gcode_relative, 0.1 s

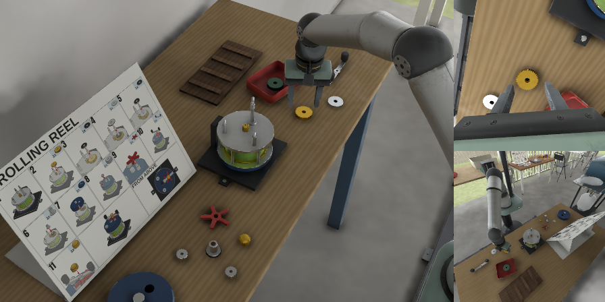R 574 -280 41, 0 0 -100, 89 46 0, 56. Camera 195 784 1056, 34 -59 -74, -87 -50 1

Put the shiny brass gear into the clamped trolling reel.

G91 G1 X-0.8 Y0.8 Z-1.0 A0.0 B0.1 C-1.1 S55.8
